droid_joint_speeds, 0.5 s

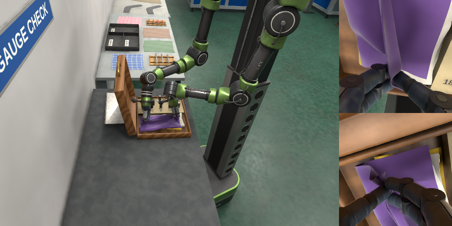R joints -8 -1 89 35 -63 121, 485 -105 71, 0 3 -100, -54 -84 -3, 0, tips 0 -16 143, 12 -4 145, -12 -4 145. L joints -40 2 86 38 -87 113, 313 -60 75, -20 16 -97, -35 -93 -8, 0, tips 0 5 146, 12 -4 147, -12 -7 148. Torso joints 841. Base. Camera 897 823 1015, -39 -64 -66, -88 46 7

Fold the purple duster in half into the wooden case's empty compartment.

[0.07, -0.03, -0.02, 0.05, 0.01, -0.11, 1.00, 0.000, 0.000, 0.000, 0.000, 0.000, 0.000, 0.000, 0.000, 0.000, -0.08, 0.05, -0.11, -0.02, 0.09, 0.03, 1.00, 0.000, 0.000, 0.000, 0.000, 0.000, 0.000, 0.000, 0.000, 0.000, 0.000, 0.000, 0.000, 0.000]
